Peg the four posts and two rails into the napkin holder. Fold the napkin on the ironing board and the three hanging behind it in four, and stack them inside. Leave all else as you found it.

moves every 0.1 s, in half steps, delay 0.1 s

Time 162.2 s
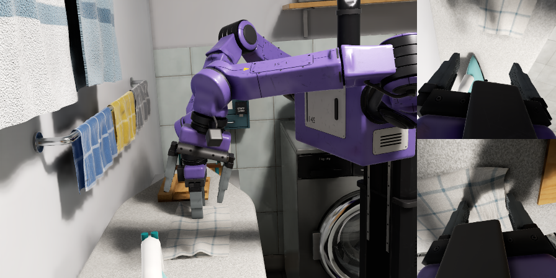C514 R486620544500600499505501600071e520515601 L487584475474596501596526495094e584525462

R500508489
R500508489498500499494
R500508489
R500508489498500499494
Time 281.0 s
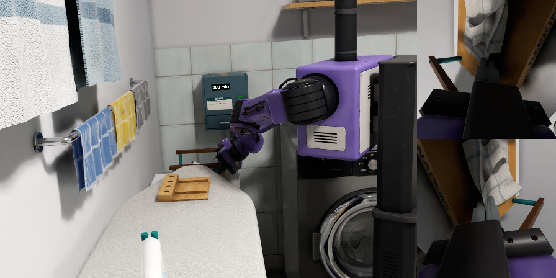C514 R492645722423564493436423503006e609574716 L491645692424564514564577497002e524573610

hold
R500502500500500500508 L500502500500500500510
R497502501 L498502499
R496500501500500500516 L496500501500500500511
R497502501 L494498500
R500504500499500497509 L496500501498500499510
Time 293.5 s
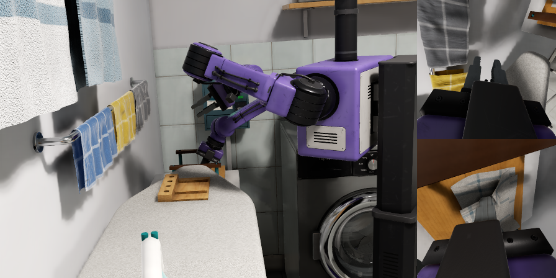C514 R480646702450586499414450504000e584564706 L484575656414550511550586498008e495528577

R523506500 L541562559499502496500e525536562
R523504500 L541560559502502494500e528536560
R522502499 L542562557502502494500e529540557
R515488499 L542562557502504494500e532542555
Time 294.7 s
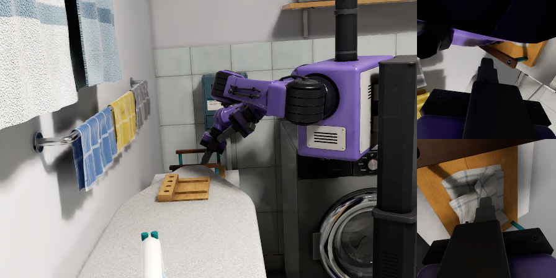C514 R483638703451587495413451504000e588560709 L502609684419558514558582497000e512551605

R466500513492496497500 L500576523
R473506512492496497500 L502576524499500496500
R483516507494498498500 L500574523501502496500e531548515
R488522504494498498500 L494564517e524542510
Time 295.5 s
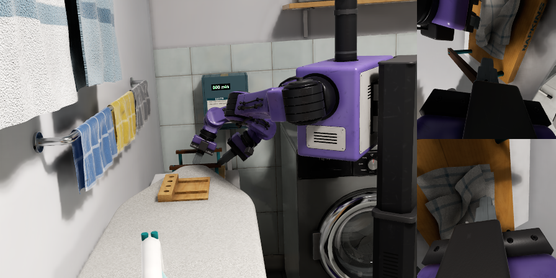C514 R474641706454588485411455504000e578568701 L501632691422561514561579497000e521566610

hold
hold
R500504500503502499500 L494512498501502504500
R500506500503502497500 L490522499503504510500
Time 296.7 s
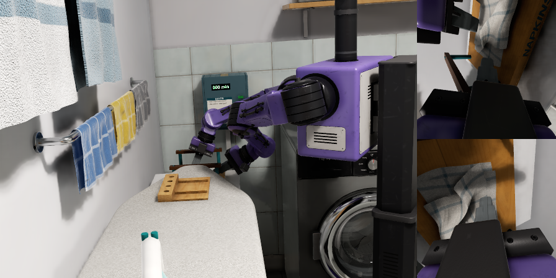C514 R474643706458590491409458504000e576567699 L495641691416549521550587498000e522574609

R500514500 L485520501
R500512500502500501500 L494518500
R500510500 L500516500
R500510500 L500516500
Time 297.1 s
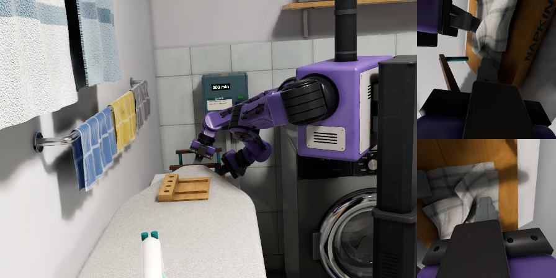C514 R474646706458590491409458504000e576569698 L492645691416549521550587498000e524576609

hold
L500508500
hold
hold
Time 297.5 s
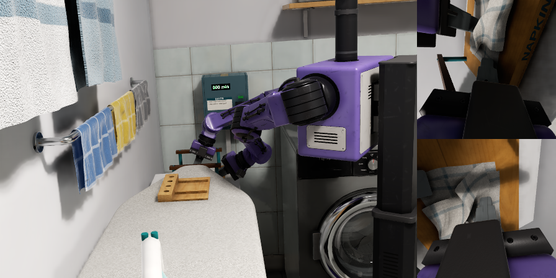C514 R474646706457590492410457504000e576569698 L492646691415549521549587498000e525577609

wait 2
R495504502
R490504503499500502500
R488506504499500504500
R485504506
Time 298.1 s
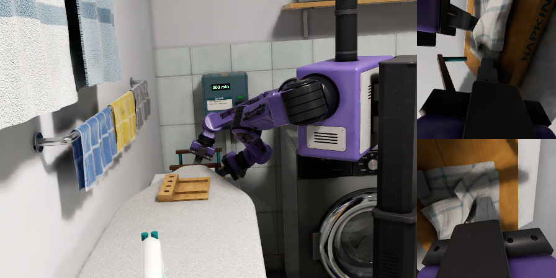C514 R473646707457590492410457504000e575569697 L492646691415549521549587498000e525577609

R485504506501500504500
R485504506
R485506506501500504500
R485506506
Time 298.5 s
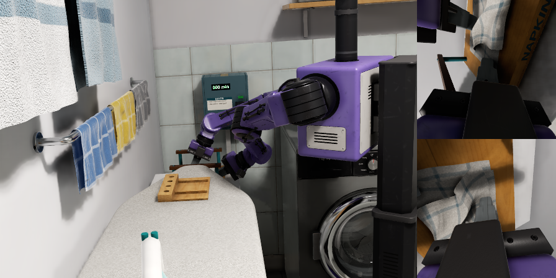C514 R471646708455589492411455504000e574571696 L492646691415548521549587498000e525577609

R485506506499500504500
R487506506501500504500
R487506506
R488506504501500504500
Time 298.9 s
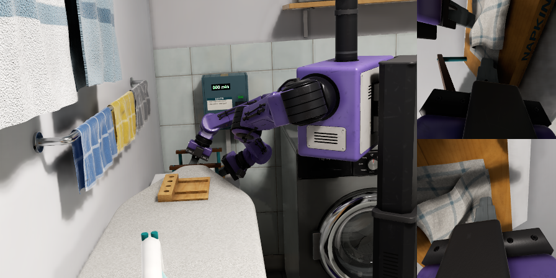C514 R469646708453588491412453504000e572572693 L492646691415548521549587498000e525577609

R490506503
hold
hold
hold
R497492501 L504498499
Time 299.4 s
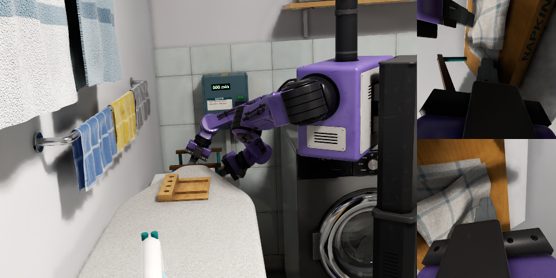C514 R468646709451587492413451504000e571573692 L492646691415548521549587498000e525577609

R497478501 L511486500
R499460502499500502500 L522474499
R504450499 L528466497e484480499
R505442498501500504500e529466538 L535466497
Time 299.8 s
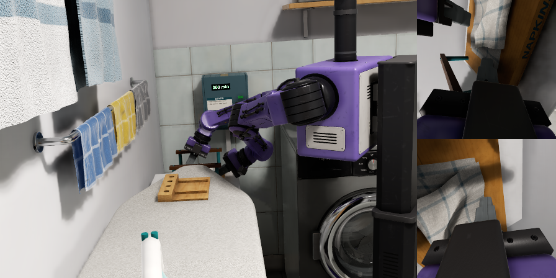C514 R468643709451587492413451504000e572570695 L494644691416549521550587498000e523575609

R506440500500500506500 L533460497
R508430503500500511500 L524444491497498501500
R510418508501500515500 L514420484497496501500e467454493
R513410506500500517500 L507406479e460448488
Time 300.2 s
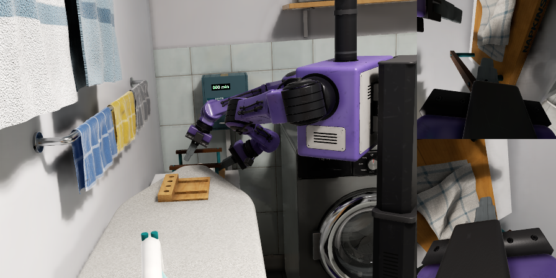C514 R469629709446584492416447504000e578563702 L500634690415549521550587497000e521571609

R513408505500500519540 L503400473498494499540e456444480
R512410496502500520500 L490400456497494501500e450440474
R509416486504502520500 L475400436496492501500e437438457
R507416479505502523500 L465402424496492501500
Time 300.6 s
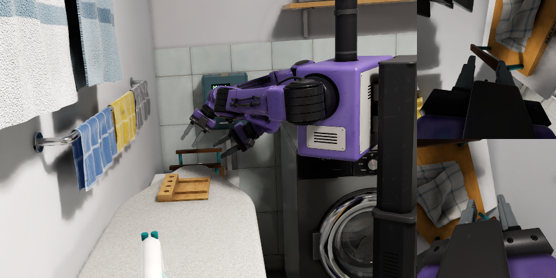C514 R471612710436577493423436504040e587555710 L500615684415549518550587498040e512561605

R507418475505502523500e544458520 L461402419496492501500
R509416475505504521500e541464516 L461402417496492501500
R509418475504504520500 L461404417496492501500
R505422468504504518500 L455414417496492501500e456434425
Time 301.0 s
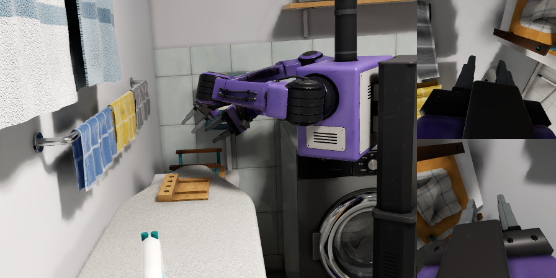C514 R473596705426568498432426503040e595547713 L493597669414550513550587497040e501549594

R499432460503502516500 L447426416496492501500e458446420
R497436453504502514500 L441434414e461456412
R496438452502502513500 L437438413497494501500e464460407
R498438451502504513500 L440440411496494501500e470466403
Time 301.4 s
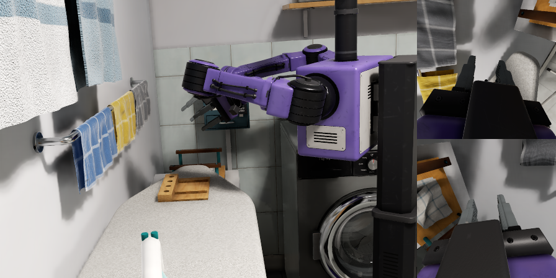C514 R473585699420560500440420503040e599541714 L486584656414550510550587498040e492538580

R497438453502504513500 L440438411496492501500e477470403
R497438453504504514500 L441436414e482476400
R497442454504502514500 L442440418497494501500e487484404
R499462468 L460462444
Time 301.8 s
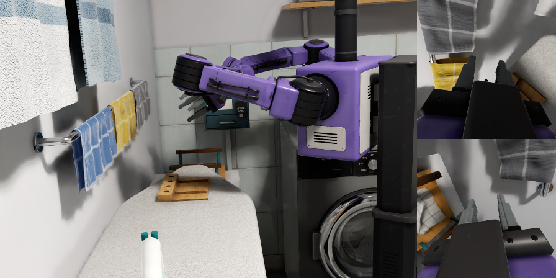C514 R473573691415553503447415503040e599536713 L475573640414550506550587498040e487533561

L480484472498496499500
hold
hold
hold
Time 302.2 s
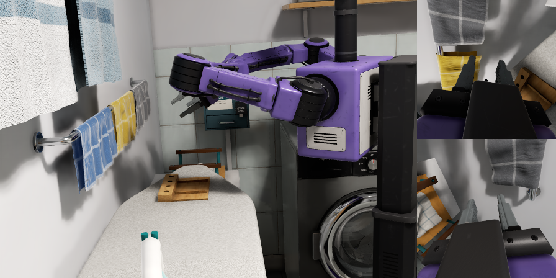C514 R472567687413550504450413502040e599535713 L470567633414550504550587498040e487532553

hold
hold
hold
R500504500 L500502500
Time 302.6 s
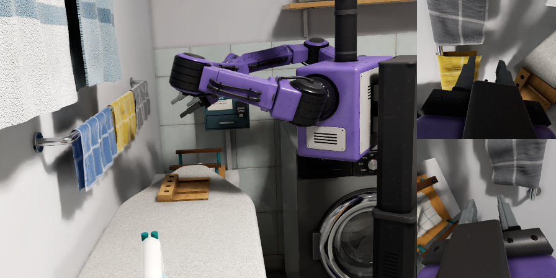C514 R472567686413550504450413502040e599535713 L470567633414550504550587498040e487532553

hold
L499502497
hold
hold
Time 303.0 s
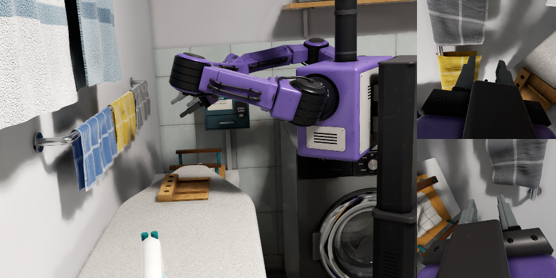C514 R472568687413550504450413502040e599535713 L470567633414550504550587498040e487532553

hold
R484470503 L484472499
R466438505 L467440497e501490479
R455414508 L454416492e502488475
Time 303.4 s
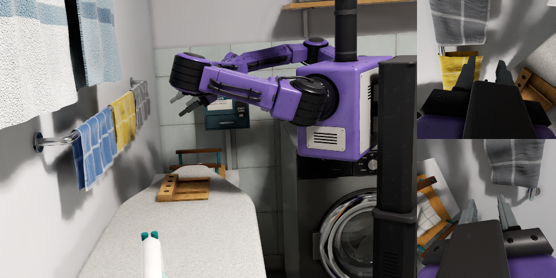C514 R471565687413550504450413502040e599534712 L468564633413550504550587498040e487532552

R453414507 L453416490e502490477
R458426506 L456426493e503492486
R461438508 L460438499
R464450507 L464448500
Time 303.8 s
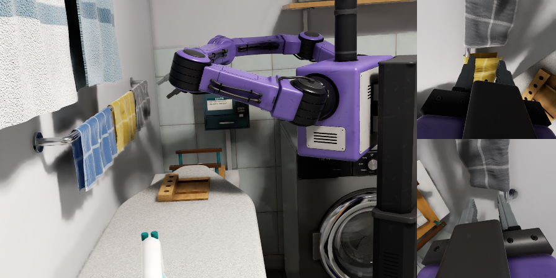C514 R463551688414550504450413502040e592529707 L460551631414551504550586498040e487530548

R466452507 L466452501
R478468503 L477468498
R489486500 L488486498
hold
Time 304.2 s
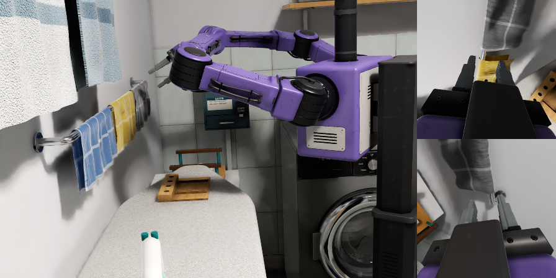C514 R457542689414550503450414502040e587527703 L454542631414550504550586498040e487529548

hold
hold
hold
hold
L502502501
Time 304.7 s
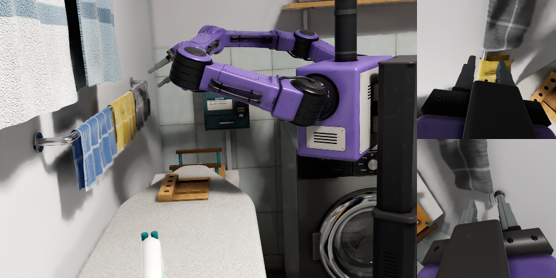C514 R457542689413550504450413502040e586527702 L454542631414550504550587498040e487529548

R501502503 L501502503
hold
hold
hold
hold
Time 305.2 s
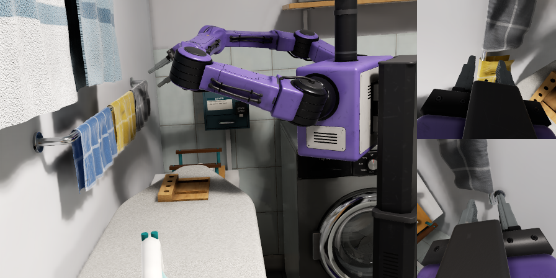C514 R457542690413550504450413502040e587527703 L454542632414550504550587498040e487529548

R490506499501500503500 L493510502500500511500
R481512500500500506500 L483516505501500522500
R473518499499500508500 L477522507501500528500e491526501
R472520503501500509500 L473522505501500528500e491528501
R472518501501500509500 L475522506501500528500
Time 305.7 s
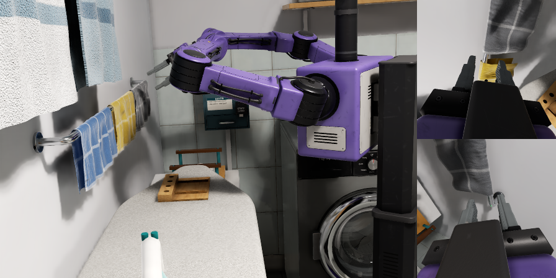C514 R454543689412547504453412502040e585528702 L452544632409541504541591498040e487531548

R475516500501500509500 L477522507503500528500
R474516502500502511500e483518494 L479520505503500528500
R474518502501500509500 L477520505500500530500
R472516501499500508500 L477522507501500528500
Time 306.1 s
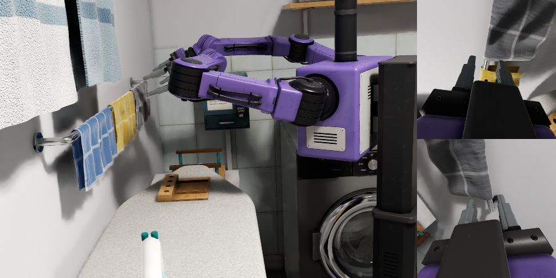C514 R450546690410543504457410502040e582531701 L448547633404526504526596499040e485535549

R475516500499500508500 L478522507502502526500
R483512500 L486514504502502520500
hold
hold
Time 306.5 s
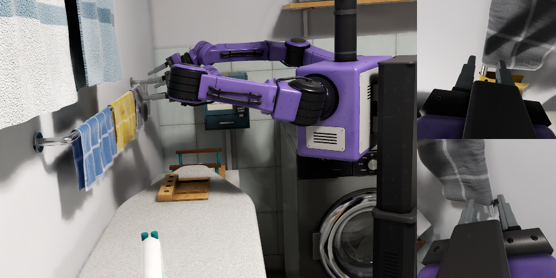C514 R445549690408538504462408502040e579533699 L443550635401509505509600500040e485538549

hold
hold
hold
hold
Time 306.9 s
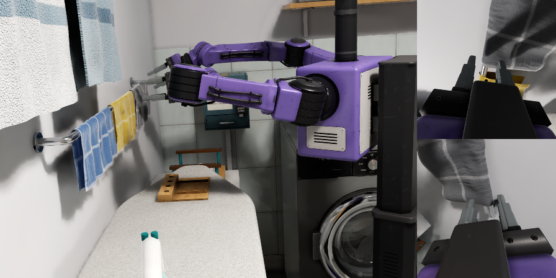C514 R444549690407538504462407502040e578534699 L443551635400506505506600500040e485538549

hold
L500500500
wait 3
R491504501 L489502500
R483508500 L480502502
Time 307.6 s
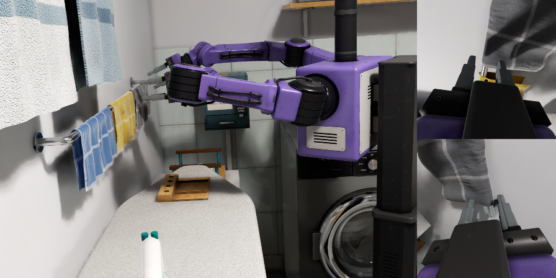C514 R444549690407538504462407502040e578534699 L443551635400507505507600500040e485538549

R475512500 L474504502
R473512499 L472506501e499504497
R474512502 L473504499
R477512500 L475502500
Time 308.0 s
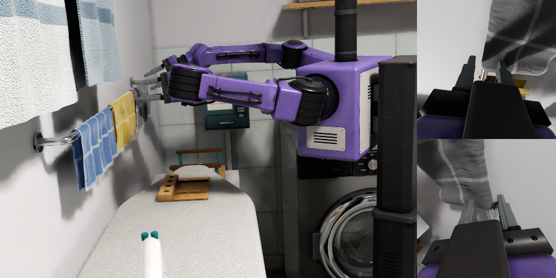C514 R440550690408538504462407502040e575535696 L439551635400506505506600500040e485538549

R477510500 L475502500
R478508501 L476502502
R485508501 L485504501
hold
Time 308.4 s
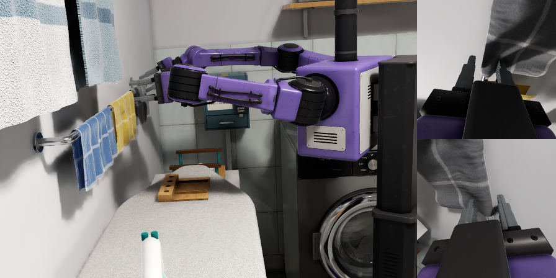C514 R436552690408538504462407502040e571538692 L434551635400507505507600500040e485538549

L500502500
R500500500
hold
hold
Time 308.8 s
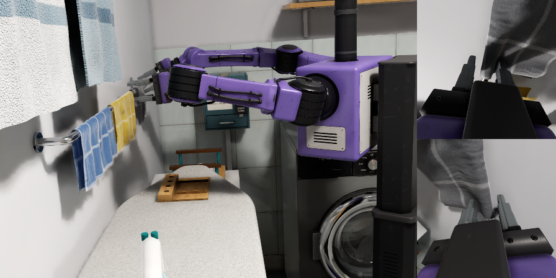C514 R435552690407538504462407502040e570538691 L433551635400506505506600500040e485538549

hold
hold
hold
hold
